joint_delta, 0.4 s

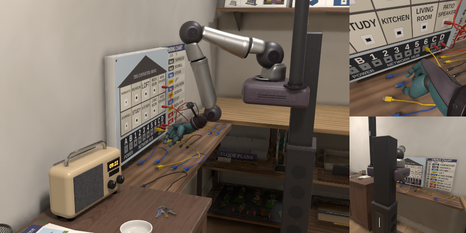R joints -23 75 4 121 21 -71 58, 459 165 93, 43 52 -74, 78 -62 2, 14, tips 15 26 124, 15 68 126, 6 44 74, -10 40 66, -22 39 60. Torso joints 865. Base. Camera -117 1757 624, 32 -92 -24, -94 -33 1

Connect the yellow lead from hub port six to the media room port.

R498547464472346485511499t500500501i500500500m500499499r500500500l500501500 B500500500
